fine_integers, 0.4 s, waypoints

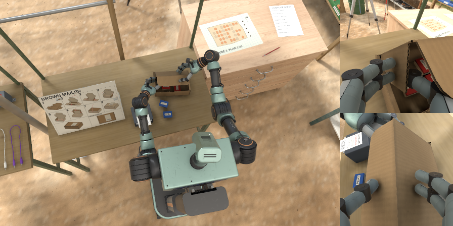R 623 -70 178, -7 73 -68, 97 -10 -21, 54, tips 0 -36 145, 12 35 146, -12 36 146. L 638 82 128, 74 -49 -46, -49 -86 14, 3, tips 0 11 145, 12 -9 146, -12 -9 146. Base. Camera -67 204 1601, 31 -11 -95, -18 -98 6
62261,-7002,17849,-18478,-15246,-5871,5426,0,-3589,14522,1152,3536,14647,-1151,3557,14627,63764,8233,12768,23430,-5125,13614,340,0,1132,14529,1151,-930,14619,-1151,-907,14577,0,0,0

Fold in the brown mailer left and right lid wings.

62000,-7044,17583,-18485,-15377,-6032,5404,0,-3652,14545,1152,3580,14629,-1151,3542,14630,60869,10665,14590,23466,-5170,13532,3067,0,2688,14538,1151,-2171,14613,-1152,-2146,14623,8,-4,-1
